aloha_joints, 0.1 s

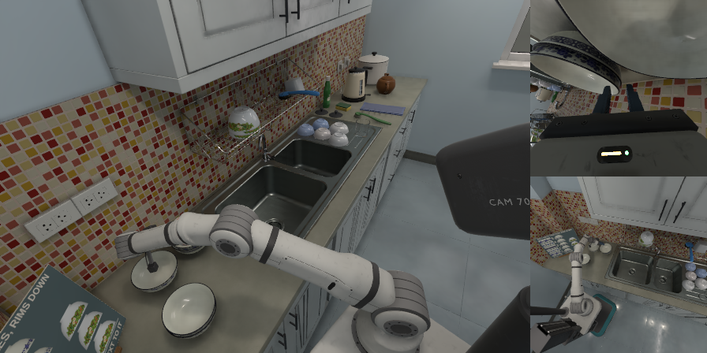R joints -33 61 56 -53 66 80, 771 263 895, 49 -55 -67, 49 81 -31, 28. Torso joints 446. Base. Camera -4 398 1630, 63 -50 -59, -67 -74 -8
[-0.572, 1.061, 0.976, -0.926, 1.156, 1.401, 0.25, 0.446, 0.000, 0.000, 0.000]

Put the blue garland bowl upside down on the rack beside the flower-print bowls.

[-0.572, 1.064, 0.971, -0.927, 1.160, 1.398, 0.00, 0.446, 0.000, 0.000, 0.000]
